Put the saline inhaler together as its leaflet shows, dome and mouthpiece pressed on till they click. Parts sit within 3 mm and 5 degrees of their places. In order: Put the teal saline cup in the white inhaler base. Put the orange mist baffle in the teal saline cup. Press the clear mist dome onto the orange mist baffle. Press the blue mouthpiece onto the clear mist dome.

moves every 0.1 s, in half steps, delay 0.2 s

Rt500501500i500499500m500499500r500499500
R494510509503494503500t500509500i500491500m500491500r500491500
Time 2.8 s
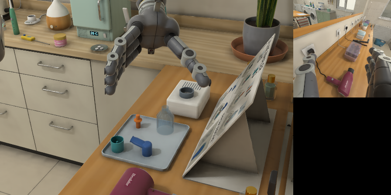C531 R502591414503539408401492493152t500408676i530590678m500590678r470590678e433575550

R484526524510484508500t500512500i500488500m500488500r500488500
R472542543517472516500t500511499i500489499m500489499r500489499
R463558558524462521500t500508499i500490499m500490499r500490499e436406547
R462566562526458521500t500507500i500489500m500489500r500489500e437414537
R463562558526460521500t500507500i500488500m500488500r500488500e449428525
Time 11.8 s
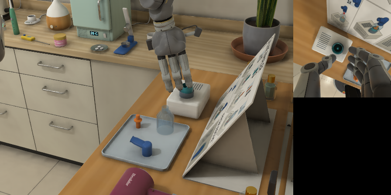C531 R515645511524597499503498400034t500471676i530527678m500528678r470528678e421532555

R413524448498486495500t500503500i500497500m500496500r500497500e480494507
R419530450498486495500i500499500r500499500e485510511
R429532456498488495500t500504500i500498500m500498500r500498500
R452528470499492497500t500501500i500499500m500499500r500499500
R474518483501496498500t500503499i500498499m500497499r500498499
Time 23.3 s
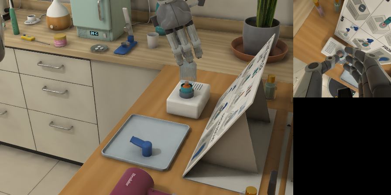C531 R527626518533594498513493401017t500480676i530515677m500520678r470515677e418526554

Rt500512496i500498500m500484495
Rt500510497i500500501r500500501
R500502500t500507498i500502501m500486496r500502501
R499508502497500501500t500506498i500502501
R498516504496500500500t500503499i500503501m500488496r500503501
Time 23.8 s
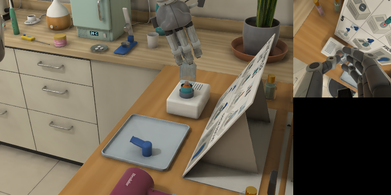C531 R526627518533594498513494401016t500484675i530510675m500523679r470509675e418526555

R498524506t500501499i500504501m500489496r500504501
R498528504498500499500i500504501m500491497
R501530498t500501499r500503501
R501534498t500505498i500501500m500490497r500501500
R500534500t500510497i500498500m500488497r500498500
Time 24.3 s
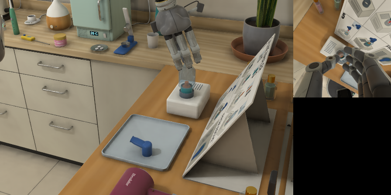C531 R526633519533594496513491401017t500480676i530514677m500521678r470513676e419531556

R498532499t500514495i500496499m500487496r500496499
R500528500t500514495i500495499r500495499e505524504
R502524501t500512496i500497499m500485495r500497499
R502526501t500509497i500499500m500487496r500499500
R504532502t500506498i500502501m500489496r500501501
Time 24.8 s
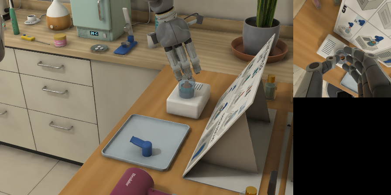C531 R526641518533594496513491401015t500482675i530511676m500521679r470511676e420536557

R504532500i500503501m500492498r500502502
hold
Rt500508498i500501500m500491498
Rt500511496i500499499m500489497r500500501
R504528500t500512496i500497499r500499501
R503520499m500488497
R500510500t500513495r500498501
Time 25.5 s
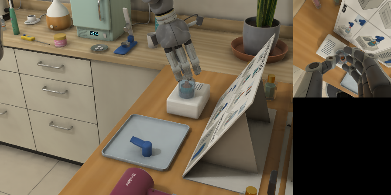C531 R526641518533594496513491401015t500482675i530512676m500521678r470511675e421537557

R500502500
R498496499
R498496499t500510496i500501500m500488497r500499500
R499496497500500500500t500508497m500489497r500501500
Rt500506498i500503501r500503501
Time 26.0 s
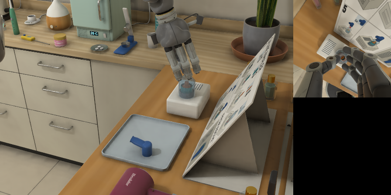C531 R526641519533594496513491401016t500483675i530510676m500522679r470510676e420535557

Rt500505498i500503501m500490497
Rt500505499i500504501m500491498r500503501
Rt500494503i500516505m500502501r500517505
Rt500470509i500550508m500527506r500551508
R500500500t500445506i500578498m500545504r500579498
Rt500435498i500587482m500552500r500587482
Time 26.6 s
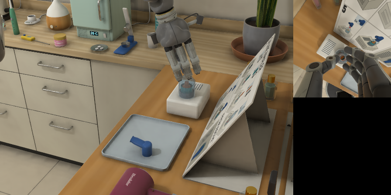C531 R526640518533594496513491401020t500479677i530521679m500523680r470520680e420535557

Rt500451494i500558480m500539496r500558480
Rt500472493m500529494r500529485
Rt500486495i500516489m500517495r500514490
Rt500491497i500513490r500513490
R498498499t500499498m500500499
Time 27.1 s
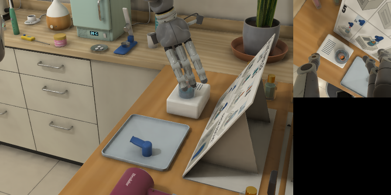C531 R526640518533594496513491401147t500413679i530613666m500584681r470613666e420535557

R495484491500504500500t500510499m500489500
R487474478502510501500
R471480449502518501500t500509499m500490499
R457492424502528501500t500508499m500491499e490494503
R451502413502532501500t500508499m500490499
